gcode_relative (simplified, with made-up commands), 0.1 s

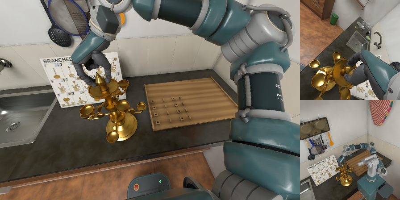R 410 100 334, 0 -1 -100, -2 100 -1, 26, tips 15 24 124, 24 65 125, 6 66 125, -10 40 63, -21 40 57. Base. Head -10 50. Camera 129 -16 542, 63 -11 -77, -18 -98 0

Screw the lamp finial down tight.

G91 G1 X0.6 Y0.4 Z-0.5 A0.1 B0.1 C-11.1 S11.7
